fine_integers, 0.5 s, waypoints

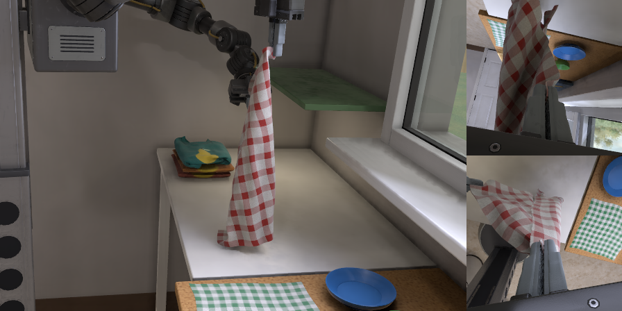R 470 -270 1222, 2 0 -100, 33 -94 1, 3. L 512 -114 1019, -10 -81 -57, 99 -14 2, 2. Base. Camera -91 -1375 1386, 38 87 -32, 93 -37 8
47015,-26968,122156,30888,5266,331,258,51205,-11417,101921,17787,15212,-9053,188,0,0,0

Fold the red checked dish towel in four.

48729,-26372,122208,31320,-127,964,177,53031,-6873,106516,18789,16291,-7252,37,-4,0,-6
